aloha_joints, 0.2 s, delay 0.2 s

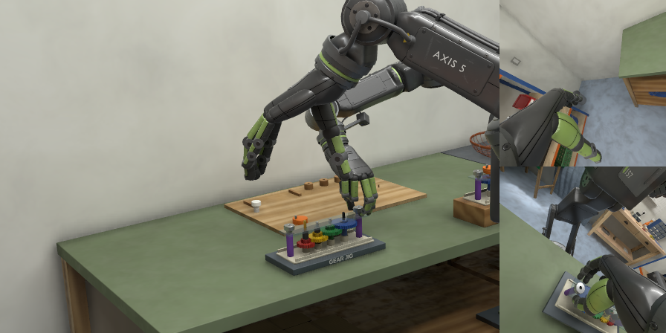R joints 93 49 -107 92 128 -82 -106, 398 -214 940, 0 0 -100, -77 63 0, 31, tips 15 23 124, 24 70 125, 6 70 125, -10 40 66, -21 39 60. L joints 60 112 -28 110 109 -81 9, 313 475 1224, 0 0 -100, -100 0 0, 96, tips 15 12 123, 21 -106 124, 4 -106 125, -13 -107 122, -28 -104 102. Torso joints 449. Base. Camera 6 1472 1517, 34 -90 -26, -94 -34 -6
[1.052, 1.963, -0.482, 1.925, 1.895, -1.408, 0.158, 1.00, 0.015, 0.012, 0.123, 0.021, -0.106, 0.124, 0.004, -0.106, 0.125, -0.013, -0.107, 0.122, -0.028, -0.104, 0.102, 1.621, 0.850, -1.874, 1.597, 2.239, -1.439, -1.850, 0.33, 0.015, 0.023, 0.124, 0.024, 0.070, 0.125, 0.006, 0.070, 0.125, -0.010, 0.040, 0.066, -0.021, 0.039, 0.060, 0.449, 0.000, 0.000, 0.000]

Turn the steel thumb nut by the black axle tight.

[1.053, 1.963, -0.482, 1.925, 1.895, -1.408, 0.158, 1.00, 0.015, 0.012, 0.123, 0.021, -0.106, 0.124, 0.004, -0.106, 0.125, -0.013, -0.107, 0.122, -0.028, -0.104, 0.102, 1.621, 0.851, -1.873, 1.594, 2.240, -1.444, -1.852, 0.22, 0.015, 0.028, 0.124, 0.024, 0.065, 0.125, 0.006, 0.066, 0.125, -0.010, 0.040, 0.065, -0.021, 0.040, 0.059, 0.449, 0.000, 0.000, 0.000]
